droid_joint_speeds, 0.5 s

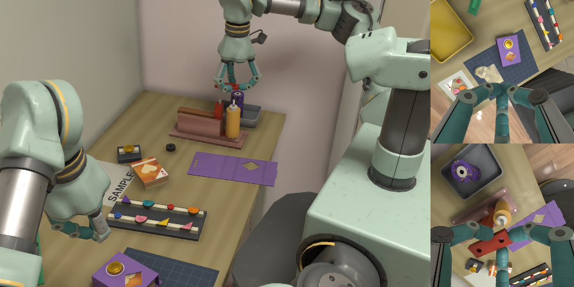R joints 123 56 -109 92 -114 122 40, 481 -375 158, 0 1 -100, -67 74 1, 24, tips 0 -22 133, 16 9 132, -17 10 132. L joints 111 59 -70 114 -107 132 -58, 382 256 235, 7 -25 -97, 26 -93 26, 0, tips 0 7 146, 6 -5 147, -7 -4 147. Torso joints 256. Base. Camera -25 615 744, 41 -72 -56, -86 -50 2

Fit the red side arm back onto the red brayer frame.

[-0.08, 0.08, 0.07, 0.12, -0.01, -0.13, 0.14, 0.94, 0.000, 0.000, 0.000, 0.000, 0.000, 0.000, 0.000, 0.000, 0.000, 0.00, 0.00, 0.00, 0.00, 0.00, 0.00, 0.00, 1.00, 0.000, -0.003, 0.000, 0.000, 0.000, 0.000, 0.000, 0.000, 0.000, 0.000, 0.000, 0.000, 0.000]
